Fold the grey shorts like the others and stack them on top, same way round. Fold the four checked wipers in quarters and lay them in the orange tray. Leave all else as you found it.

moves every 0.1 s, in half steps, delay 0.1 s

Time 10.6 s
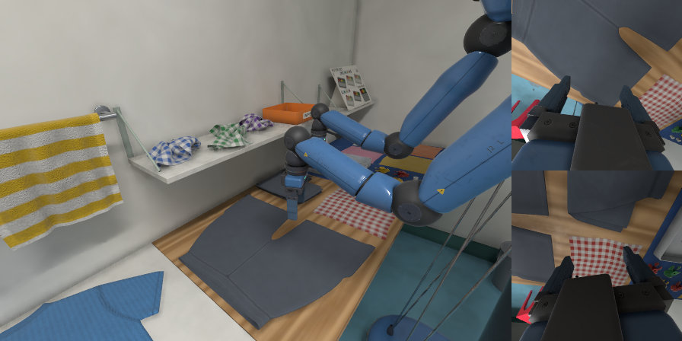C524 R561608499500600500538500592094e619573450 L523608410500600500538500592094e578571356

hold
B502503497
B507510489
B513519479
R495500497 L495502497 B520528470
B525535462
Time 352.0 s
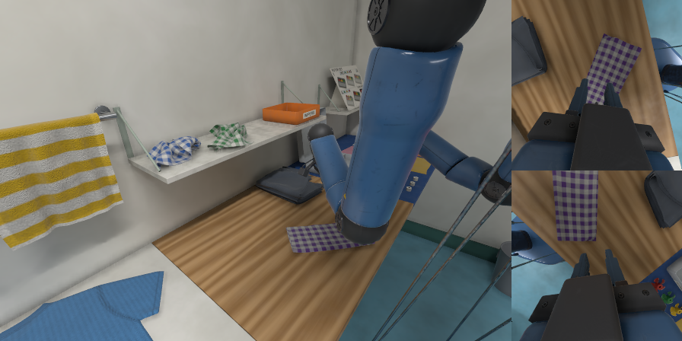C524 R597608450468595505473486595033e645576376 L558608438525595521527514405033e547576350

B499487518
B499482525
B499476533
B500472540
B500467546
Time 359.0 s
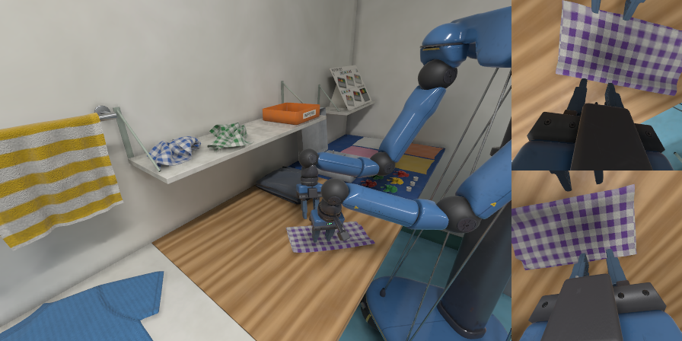C524 R541641444501596471400498491036e620600474 L543641414496596529600502508036e625599381

R434506499501500489500 L433506514501500489500
R439518498500500492500 L439518506500500492500
R448534498 L448534498
R466540499 L465540495
R487540497 L487540497
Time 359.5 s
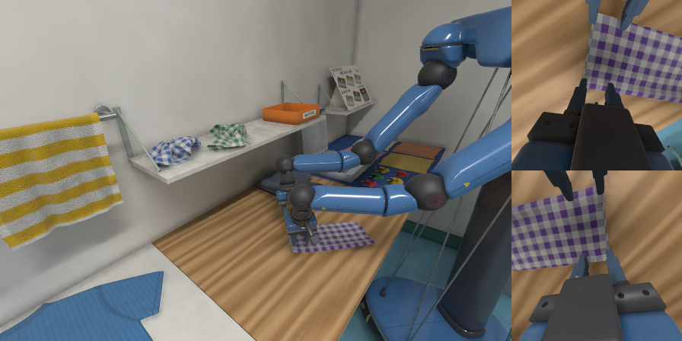C524 R524646443508595471401506491036e599586471 L526647416503595530599494508036e604582384

R498534499 L499534498
R500520500 L502520499
R500510500 L500510500
L500504500
R502500499
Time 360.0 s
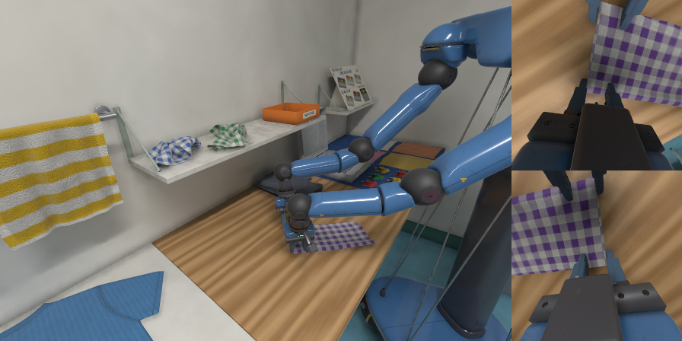C524 R523653443508595471401506491036e596583471 L525653416503595530600495508036e600578385

hold
hold
R500502500 L502502499
R500506500 L502504499
R500506500 L500506500
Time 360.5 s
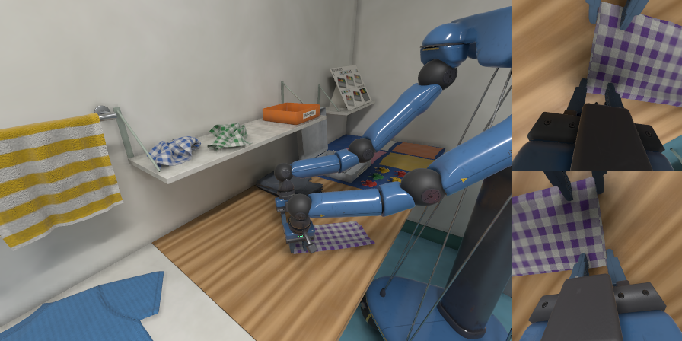C524 R523654443508595471401506491035e596583471 L526653416502595530600495508036e601578385

R502508501 L500508500
R500510500
R500512500
L500508500
R502510501500500500490 L500508500499500498490
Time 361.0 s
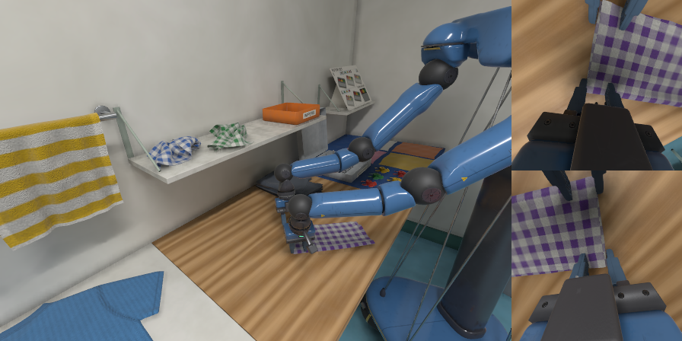C524 R523654443508595471401505491036e596583471 L525653416502595530600495508036e600578385

R504510501500500500490 L502508499499500498490
R506510500500500500490 L506508500499500498490
R506510500500500500496 L508508500
R506510500500500500490 L509508502
R506510500 L509508502501500498490
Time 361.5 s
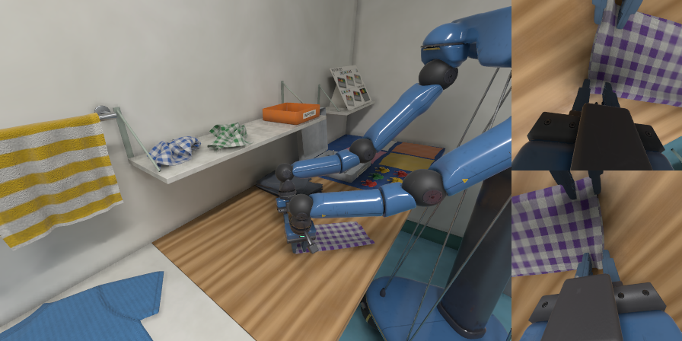C524 R524654443508595471401505491017e597584471 L526654416502596529600496508026e601579385

R506510500500500500494 L508508500501500498490
R509508502 L508506500499500498494
R509510502500500500496 L510508499499500498492
R509510502 L509508502499500498496
R511508501 L509506502
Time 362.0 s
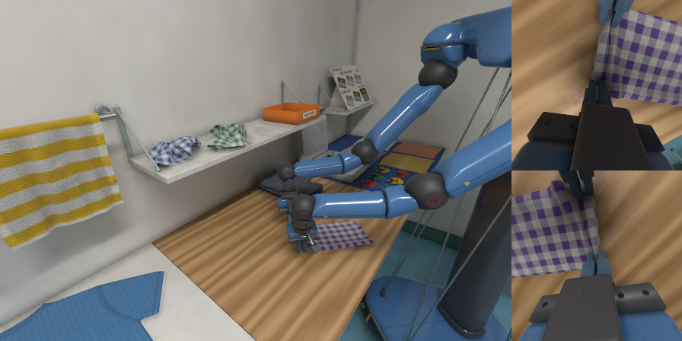C524 R525654443507595471400505491008e599586471 L528654416502595530600495508004e603582384

R511510501 L511506501499500498495
R510510499 L510508499
hold
R506510500
hold
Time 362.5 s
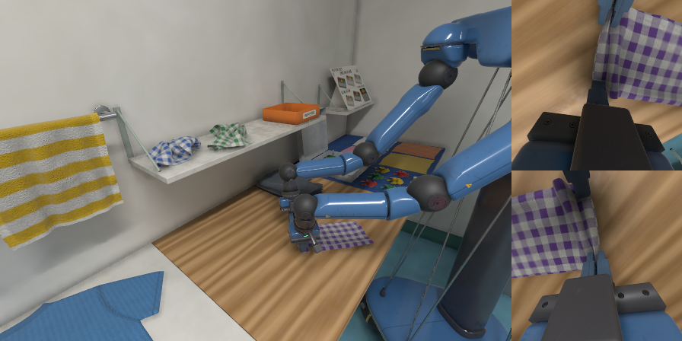C524 R527654444507595471400504491008e601588472 L529654416502596529600495508000e605583384

hold
L502506499
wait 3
L498506501
L496506499
L491506498
L485506498
L481506499
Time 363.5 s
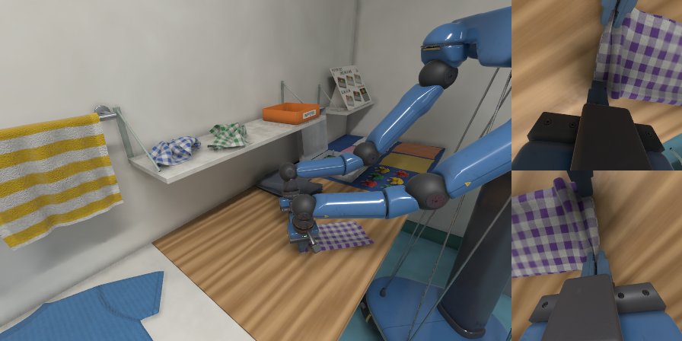C524 R527654444507595471400504491008e601588472 L528654416503596529600495508000e603581385

L481508499
L483508498
L485508498
L487508497
L491508498
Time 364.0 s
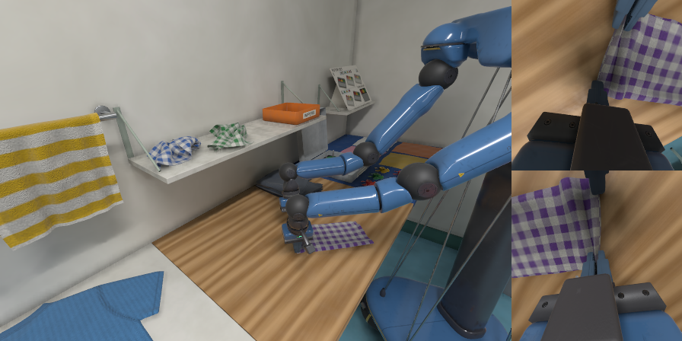C524 R527654444507595471400504491008e601588472 L524654416503596529600495508000e597574385

L496508499
R502508501501500498500 L498506499
L498504499
L498500499
L498496501500498500510
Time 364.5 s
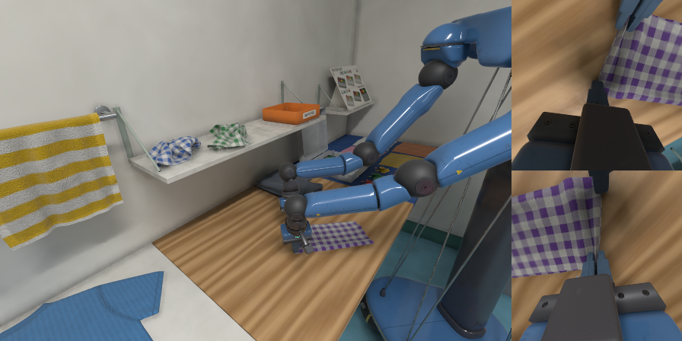C524 R527654444507596471400505491008e601588472 L523654415503596529600494508000e596572385

L500492500501500502509
L502488501501500502526
L509490502501500502500
L511492501501500502534
L513502501
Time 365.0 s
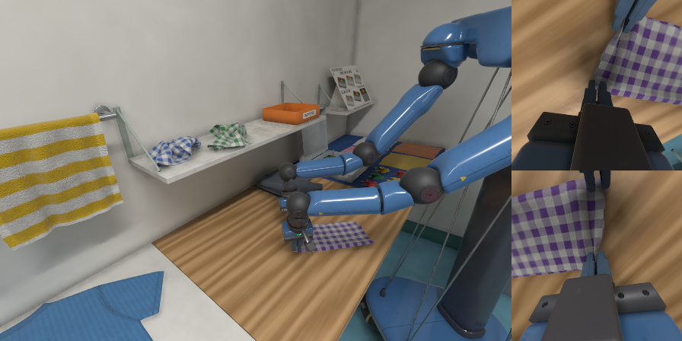C524 R527654444507596471400505492008e601588472 L524651415501595530600496509009e599577385

L509508502
L504510501
L500508500
L500508500
hold
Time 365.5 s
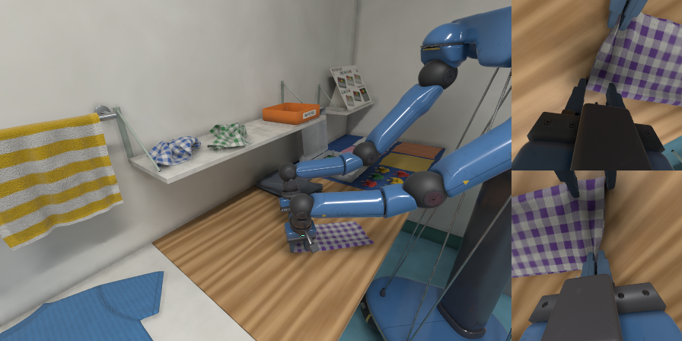C524 R527654444507596471400505492008e601588472 L526653416501595530600496509040e602580384

L498502501
hold
hold
L500500500
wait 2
L497502505499500502500
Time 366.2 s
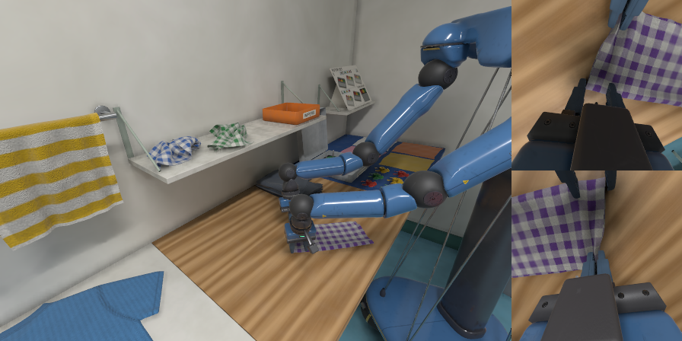C524 R527654444507596471400505492008e601588472 L526653416501595530600496509040e602580384

L498502507
L498500507501500502500
L498500507501500502500
hold
hold
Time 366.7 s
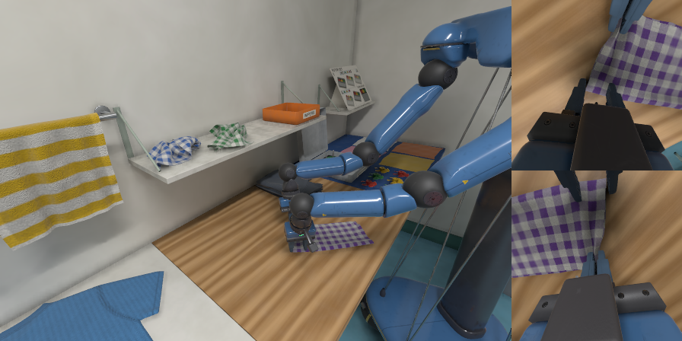C524 R527654444507596471400505492008e601588472 L525653417499596530600498509040e602580385

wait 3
L498502499
hold
L498502501
hold
hold
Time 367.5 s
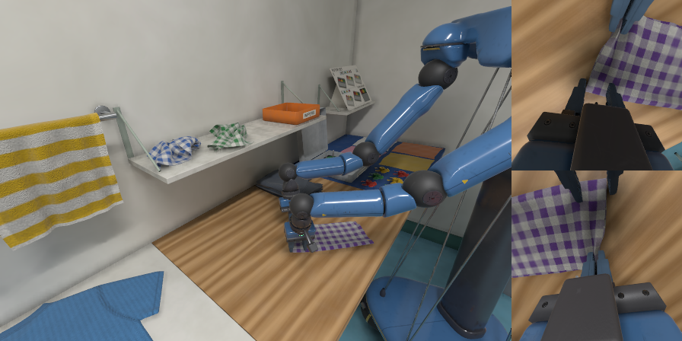C524 R527654444507596471400505492008e601588472 L525654417499596529600498509040e602580385

hold
L500504500
hold
L500506500
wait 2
L500506500499500498490
L502506501499500498490
L506506500500500500490
L509506502
L509508502
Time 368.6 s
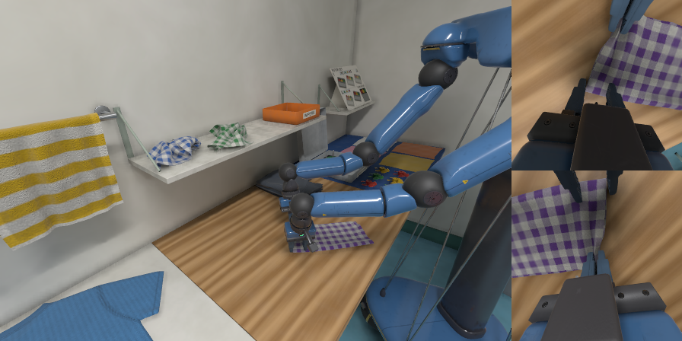C524 R527654444507596471400505491008e601588472 L526654417498596529600499509040e603581385

L509508502499500498490
L509508502499500498490
L509508502501500498490
L511508501501500498490
L510508499499500498496
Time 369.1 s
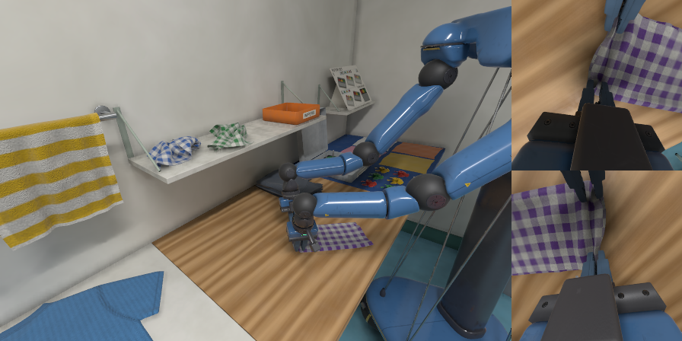C524 R527654444507596471400505492008e601588472 L527654417498596529600499509011e605583385

L510508499499500498495
L509508502
L509508502
hold
hold
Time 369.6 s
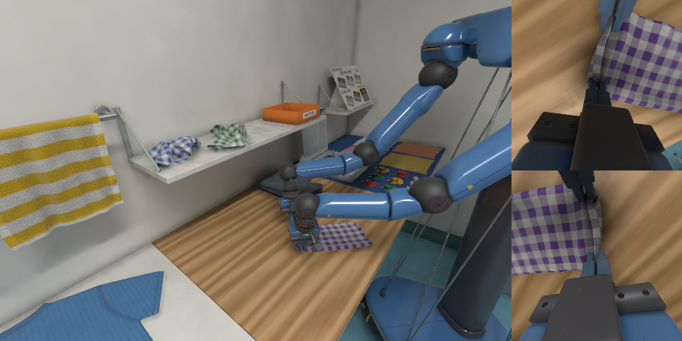C524 R527654444507596471400505492008e601588472 L529654417498596530600499509004e607585385

L504506501
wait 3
L502508501
hold
hold
R504504499 L504502501
R504498501500500500500 L504496501
R506486500499500502500 L504486501
R508472500499500504500 L508474500
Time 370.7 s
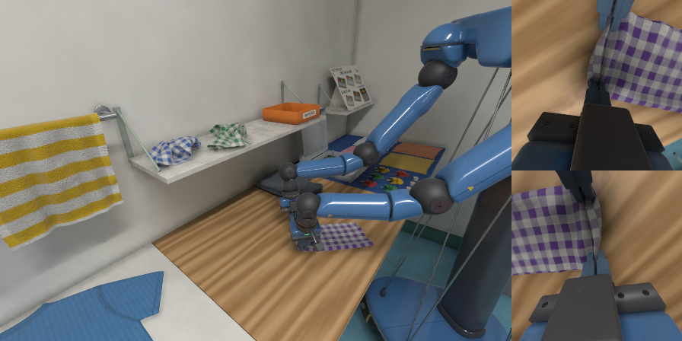C524 R527653444507596472400505492007e602589472 L530653417499596529600498509003e608586385

R515460500499500504500 L513460501501500502495
R521452501500500506500 L519454501499502504500
R527450501500500508500 L523454502500502506500
R530452502499500511500 L528456503499500511500
R534456501499500513500 L534458501499500513500
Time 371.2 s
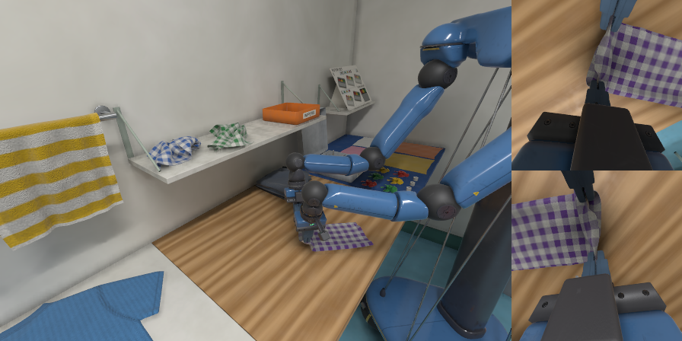C524 R533641444500596471400498492005e612596473 L534642418495596529600503508002e617593384

R540460502500500515500 L537462500499500513500
R544466503498502515500 L542466501500502515500
R546472502498502515500 L547472504498502517500
R550482501498500517500 L549482503498500517500
R554492502498500517500 L551492503498500517500
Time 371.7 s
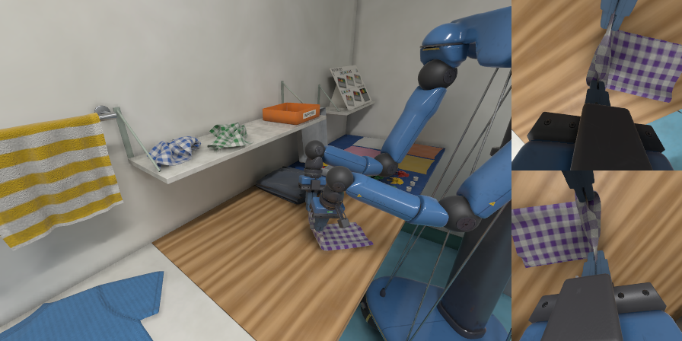C524 R543632445487595470401484493005e625603474 L545633418483594528598516507002e629600383

R554498502498500517500 L552498502500502516500
R554500502500500515500 L552500502500502515500
R552502502500500515500 L551502503498502515500
R549504503500502515500 L546504502498502515500
R542504503499502511500 L540504502501500512500
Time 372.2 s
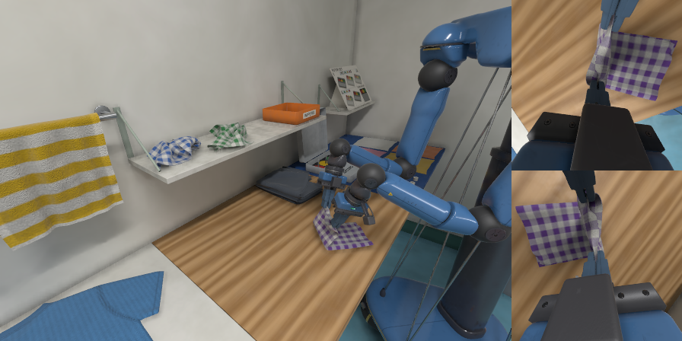C524 R558631445472591469405469493005e646609477 L559631419468591527595531506002e648607379

R534504501498500509500 L532504502500500508500
R521504501500500506500 L521504503500500506500
R510504499 L511504501
R504502499
L500500500
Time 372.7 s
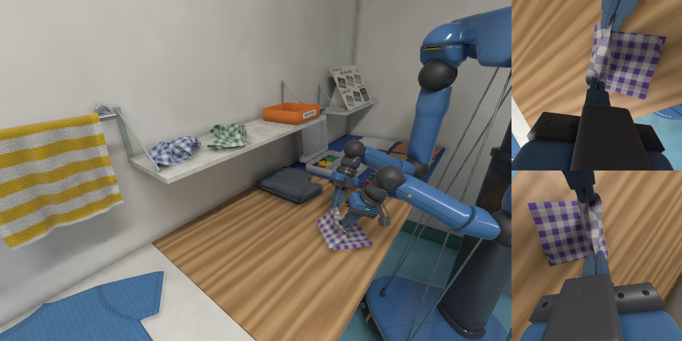C524 R566632446465588469408462494005e659610480 L567633420461588527592538506002e659609376

hold
hold
hold
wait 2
R502502501499500502500 L504500499501500502500
R506502500 L508502500
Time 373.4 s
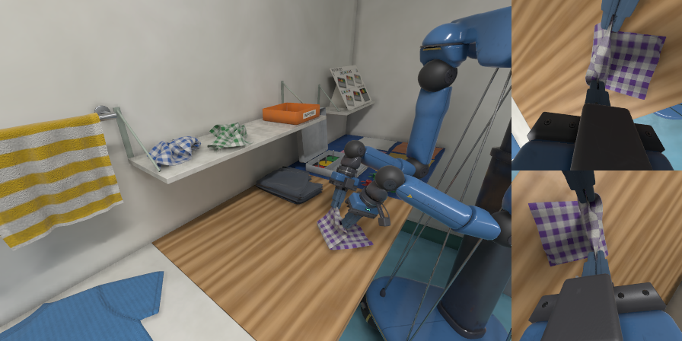C524 R566632446465588469408462494005e659610480 L567633420462588527592538506002e659609376

R515504500501500504500 L517502502499500504500
R519506501500498506500 L523504500500500506500
R525510500500498506500 L531508500500500508500
R529516500500500508500 L537512500498500509500
R533520499499500511500 L542516501499500511500
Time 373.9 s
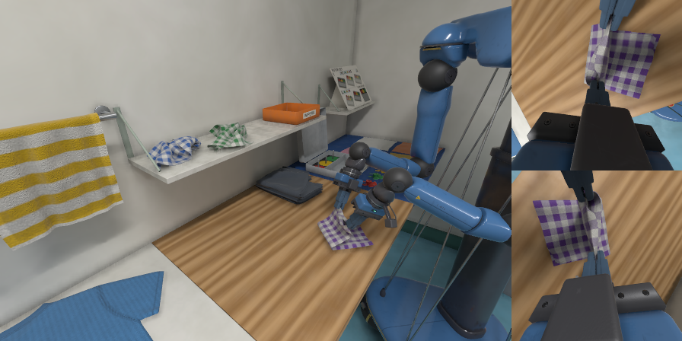C524 R570634446462587468410458494005e666610481 L572634420457586527590543506002e666610374

R535522501499498511500 L542520501499498511500
R534524501499498511500 L540524502501498510500
R531528500499498513500 L536524503501500512500
R529530500499500513500 L534528501499500513500
R528532503499500511500 L531532500499500513500
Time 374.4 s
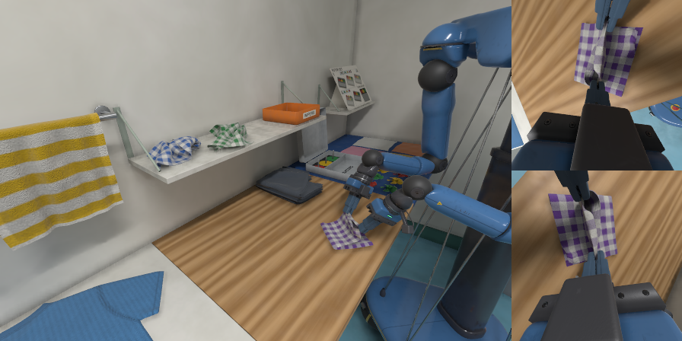C524 R579640446453582467415448493005e683607486 L583640420449582526585552507002e680609365

R525534501499500511500 L527534501499500511500
R521534501499500511500 L523534502498500509500
R516528500500500508500 L517530502500500508500
R513522501500500506500 L511524501500500506500
R506514500 L506518500499500504500
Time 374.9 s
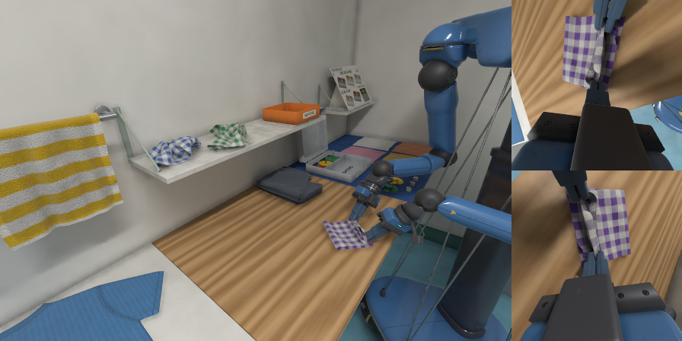C524 R586649446445577466420440494005e694603491 L590649421441577525580560506002e688607357

R504510501501500502500 L504510499
L502504499
hold
hold
R500498500500500500509 L500498500500500500512
hold
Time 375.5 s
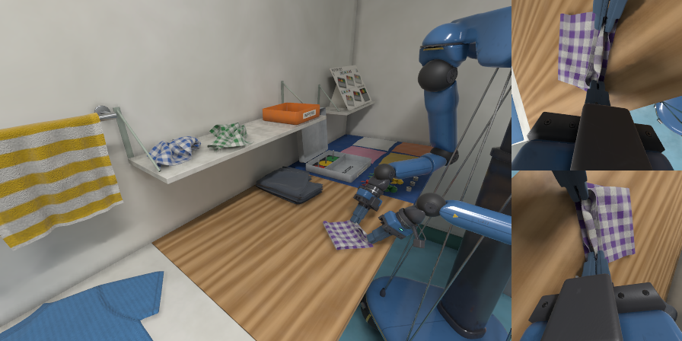C524 R587652447444576466421439494005e696602492 L591651421439576525579561506002e689606356

hold
hold
hold
hold
R504500501 L504498499
R509498502 L508496498
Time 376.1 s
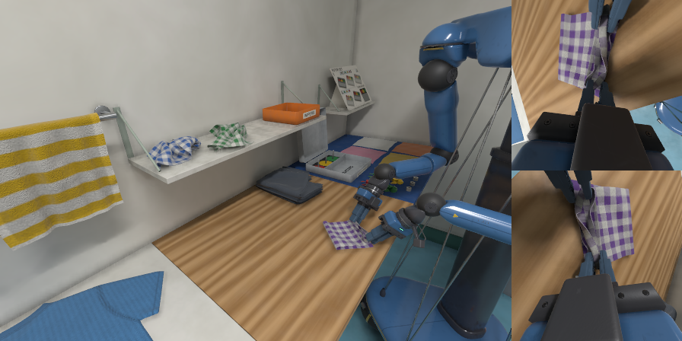C524 R587651447444575466422438494014e696602492 L591651421439575525579561506014e689606356

R516496504 L516494498
R522490504499500498503 L522490498499500498503
R519478501500500492503 L521480501502500491503
R512468499501500481503 L513470503502500483503
R506464498501500475500 L505464505501500475503
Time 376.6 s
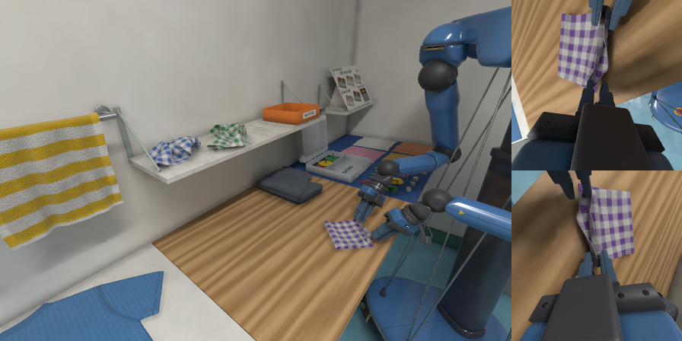C524 R592648447447578467419442493017e698601493 L596648420443578525581558507014e690605354

R499464496503500472500 L499464504502500470500
R488468495502500470500 L488470503502500470500
R478474496500500471500 L478474502500500471500
R468480498501500475500 L468480498501500475500
R465486499502500477500 L464486495503500479500
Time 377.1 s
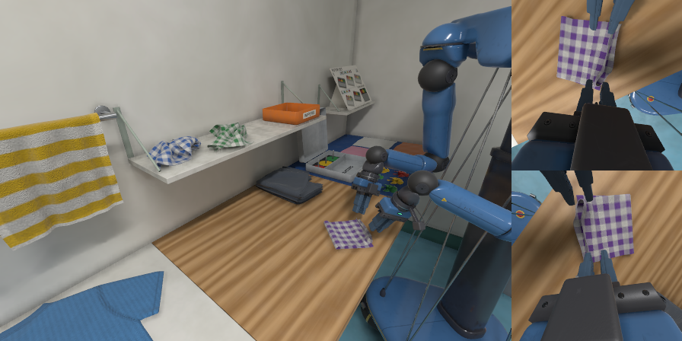C524 R589639446470590468406466493017e683607487 L593639421465590527594534507017e681609365

R466490499501500481500 L468490496502500483500
R473492499501500487500 L474492497501500487500
R483496498502500491500 L483496498500500492500
R491498498 L492498500498500494500
L496498501
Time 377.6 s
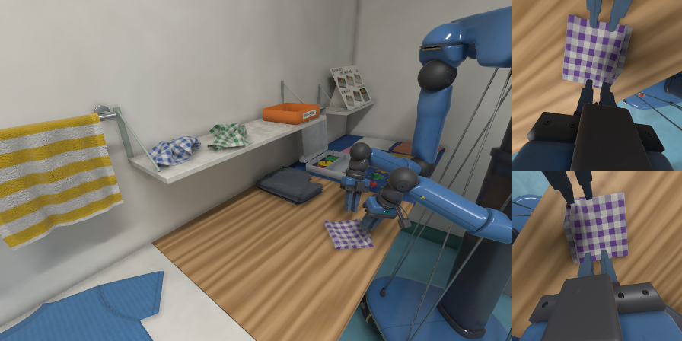C524 R581637446482594470403479492017e666610481 L586637420477593528597521507017e668610373

hold
hold
R496502501499500498497 L496502499502500499497
R492504500501500496495 L491504498501500496495
R485508500500500492500 L481506497500500492500
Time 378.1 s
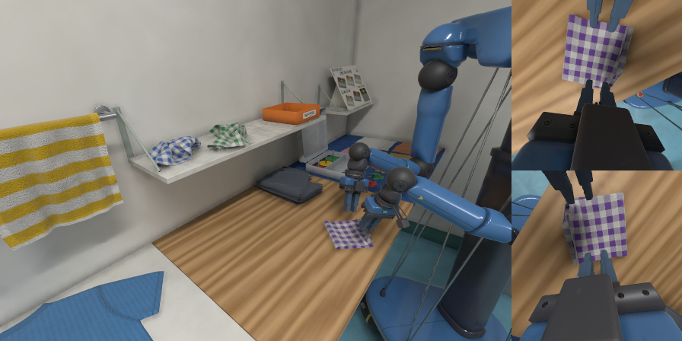C524 R581637446483594470402480492017e664610481 L585637420479594528598520508017e666610373

R477512500501500487500 L472512497501500489493
R473522501502500483496 L466522497502500483500
R473530501501500479488 L466532497501500479495
R482538501501500479500 L476538496501500479500
R490544501501500481500 L487544497501498481500
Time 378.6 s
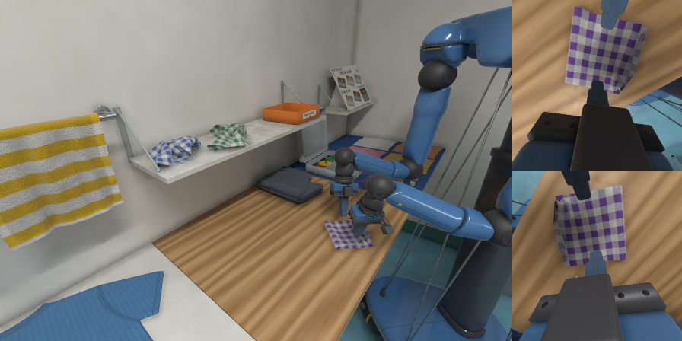C524 R574643446498595470400495492000e653610478 L577643419493595529600505508000e655609377

R498542501501500487500 L496540499501498487500
R501534502 L500534500
R502522501 L502524499
R502512499 L502514499
R500506500
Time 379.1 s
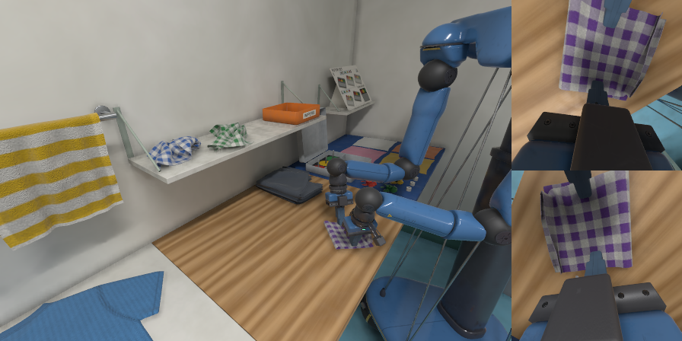C524 R574653446505595471400503492000e648609478 L576653419501596529600497508000e651608378

hold
L500500500
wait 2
L500502500
L500504500
L500504500
L500506500
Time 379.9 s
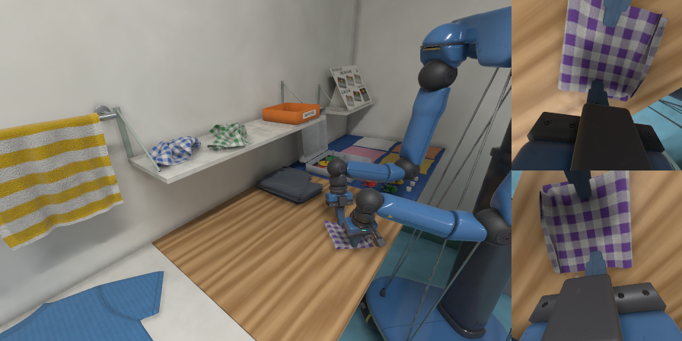C524 R574653446505596471400503492000e649609478 L576653419500596529600497508000e651608378

hold
R500502500500500500512 L500506500500500500512
L500504500
hold
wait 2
L500502500
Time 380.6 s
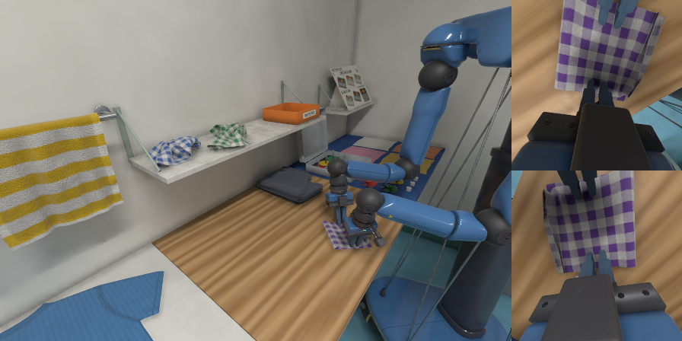C524 R574653446505596471400503492012e649609478 L576653419500596529600498508011e651608378

R500504500500500500512 L500500500500500500512
R506502500 L504502501
R510502499500500500513 L511504501500500500513
R513502501 L515504500
R513502501500500500513 L513504501499500498512
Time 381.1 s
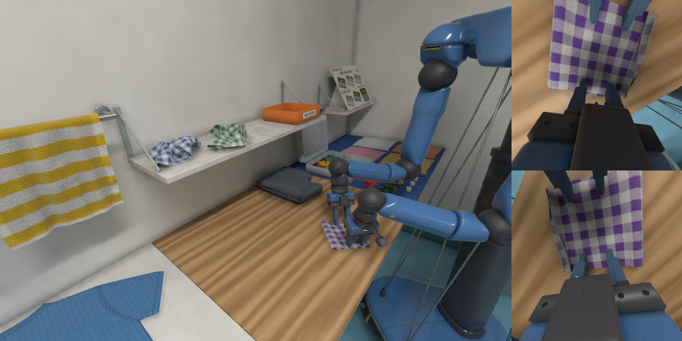C524 R575653446505596471400502492036e650609478 L578653419499596529600498508036e653608378

R515502500 L515504502
R515502500500500500512 L515504500500500500513
R515502500 L515504500
R513502501501500498512 L513504503499500498512
R515502500 L515504502
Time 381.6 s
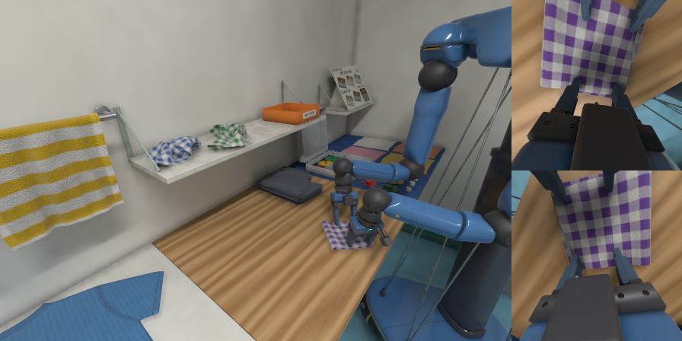C524 R579653447504596471400502492067e654610479 L581653419499596529600498508067e656609377

R513504501500500500513 L515502500501500498512
R515502502 L515502500
R515502502 L513504501
R515502500 L515502502
R513502501 L515502502
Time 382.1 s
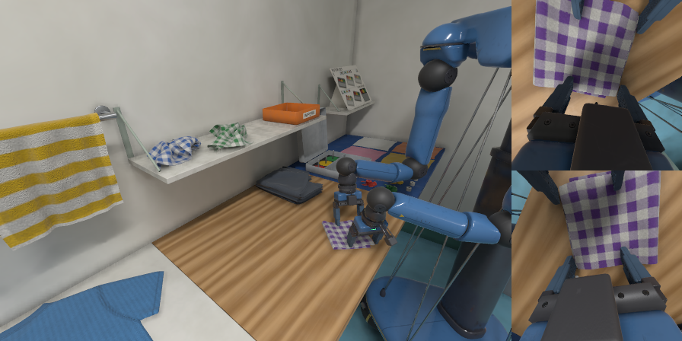C524 R583653447504596471400502492085e657610479 L585653420500596530600498508084e659609376

R508502500
L504502501
hold
hold
R502498499 L500498500
R500492500 L500492500
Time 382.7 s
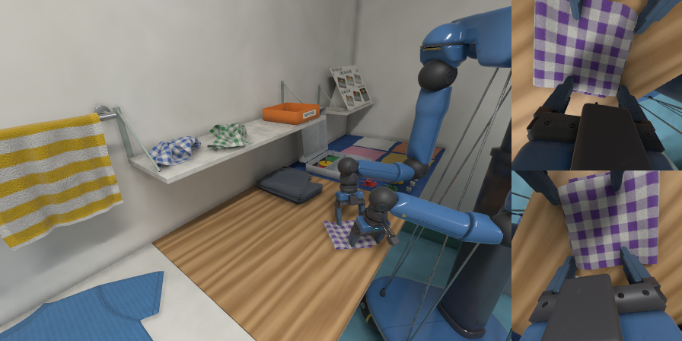C524 R584653447504596471400502492085e659610480 L586653420500596530600498508084e660610375

R496480499 L496480499500500500500
R487470499499500498490 L487470499500500500490
R473470499499500498487 L473470501499502498487
R461476500499502498476 L459476501499502498477
R451482501501502498500 L448482500499502498500
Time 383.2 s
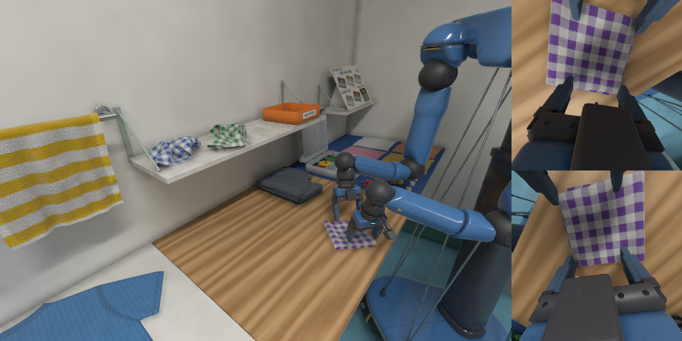C524 R580647447505596471400503493084e654610479 L582647420501596529600497507082e656609377

R447488502501502498469 L444486501499502498474
R444492501499502498500 L444492501501502498500
R446498500499502498489 L446498498501502498491
R452510498 L450510499
R458524499 L458522499
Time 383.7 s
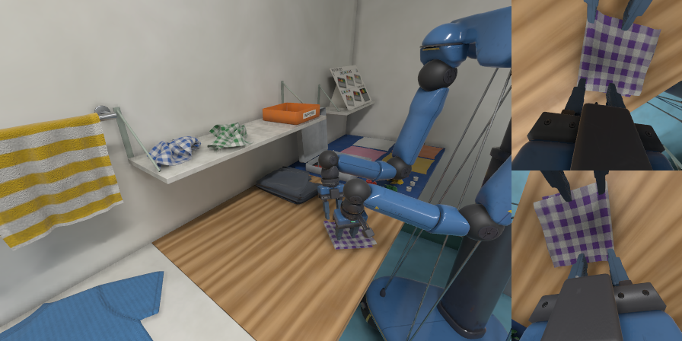C524 R565645447507595471400506494041e639607476 L567645420504595530600494505040e641605380

R475530499 L475530499
R494530500 L494530500
R502524499 L502522499
R502514499 L502514499
hold
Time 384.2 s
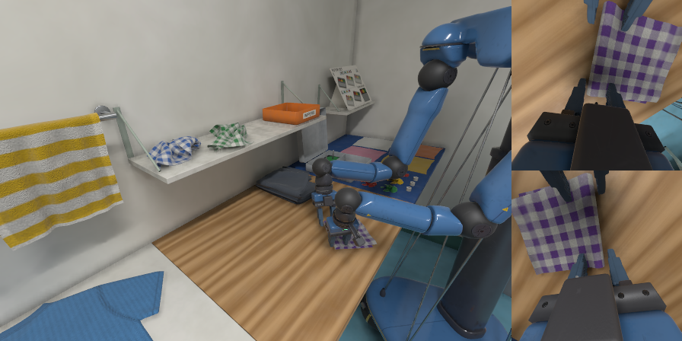C524 R561652447507595471400506494041e635606476 L562652419504595530600494506040e637604381

R500502500
L500500500
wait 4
L500498500
hold
hold
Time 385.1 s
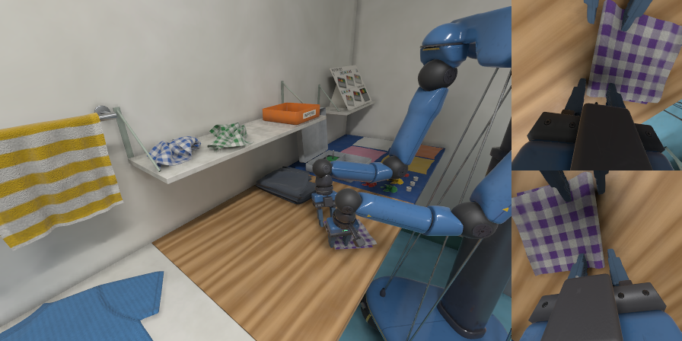C524 R561653447507596471400505495041e635606476 L562653419503595530600495506040e637604381

hold
R500502500 L502502499
R500504500 L502506499
R502504499 L500508500
R502504499 L500506500
L502506499
R500504500
